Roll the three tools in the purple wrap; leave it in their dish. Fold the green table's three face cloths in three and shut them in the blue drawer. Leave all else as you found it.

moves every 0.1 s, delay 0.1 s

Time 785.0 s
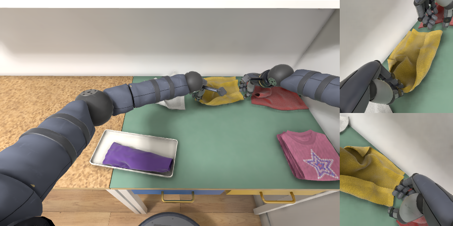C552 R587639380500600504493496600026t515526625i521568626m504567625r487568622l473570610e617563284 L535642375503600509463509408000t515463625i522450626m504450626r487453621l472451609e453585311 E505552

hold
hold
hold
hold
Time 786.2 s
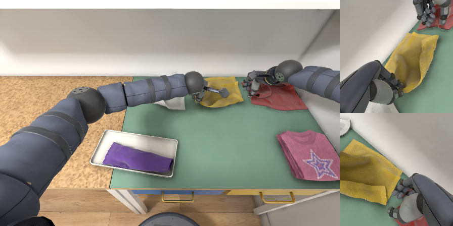C552 R590633377498600501490499600026t515526625i521568626m504567625r487568622l473570610e620560280 L534635366502600508465508407000t515463625i522450626m504450626r487453621l472451609e447583312 E505552

R502495492498499501500 L496491477499498500500
R500495491499498501500 L495493476498498499500e490498501
R499496490499498501500 L495493475498497499500
R499497491 L495493475499497499500
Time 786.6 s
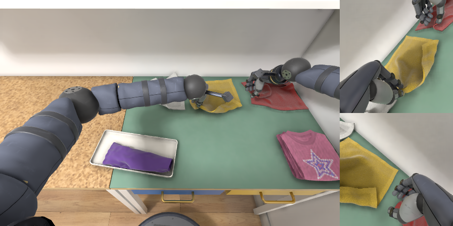C552 R590631373496600499488500599026t515526625i521568626m504567625r487568622l473570610e623559277 L532631355503600506468507405000t515463625i522450625m504450626r487453621l472451609e442582312 E505552

R499497491499499500500 L495494474499497499500
R499498490499498501500 L494494473498497499500
R498498489499498501500 L493495472498497499500
R497498489 L494496470498497499500e493501499
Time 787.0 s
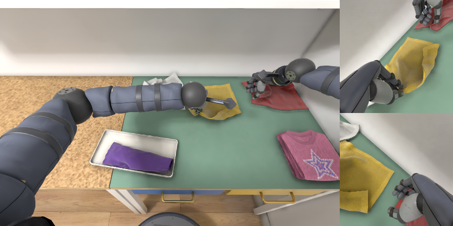C552 R590630369495600498486501599026t515526625i521568626m504567625r487568622l473570610e625558274 L530628344505600505473506404000t515463625i522450625m504450626r487453621l472451609e439584311 E505552

R496498489499499500500 L494496470499497499500
R495499489499498501500 L493496470499497499500
R494499488499498501500 L492498469498497499500
R493499489 L493499470498498499500
